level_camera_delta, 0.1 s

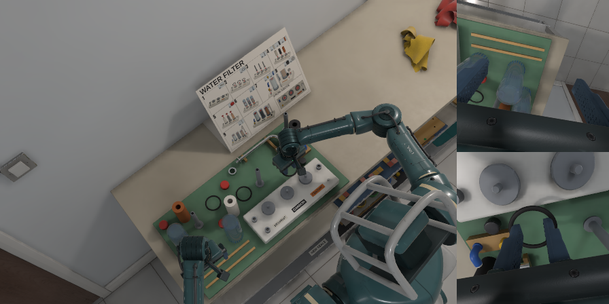R 18 1485 709, -1 100 1, -78 0 -62, 28. L -237 1321 321, 0 100 -1, -79 0 -61, 110. Base. Camera 2393, -12 88 47, 99 13 0

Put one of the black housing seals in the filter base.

R539492483500500499503 L500501500500500500500 B500500500
